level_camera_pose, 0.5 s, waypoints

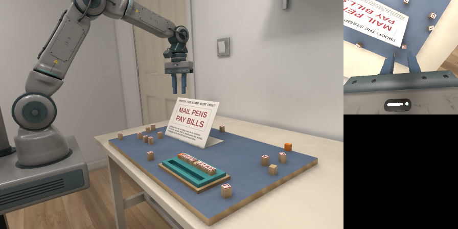R 24 115 944, -5 100 -8, -90 0 44, 29. Base. Camera 299, -2 22 98, 100 7 0
R506529486495600492410500544029 B500500500

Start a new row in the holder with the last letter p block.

R505554491495599492413499549029
